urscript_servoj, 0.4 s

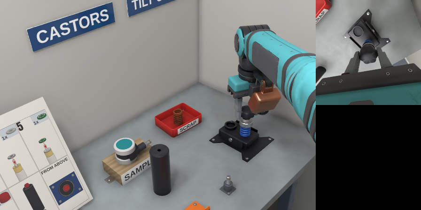R joints 49 13 88 0 78 166, 543 -550 113, 0 0 -100, -58 -82 0, 45. Camera 183 246 722, 55 -62 -56, -77 -63 -7
servoj([0.8525, 0.2353, 1.5407, 0.0042, 1.3626, 2.9039])
rq_move(151)

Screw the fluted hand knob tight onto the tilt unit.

servoj([0.8529, 0.2353, 1.5418, 0.0038, 1.3639, 2.6126])
rq_move(128)
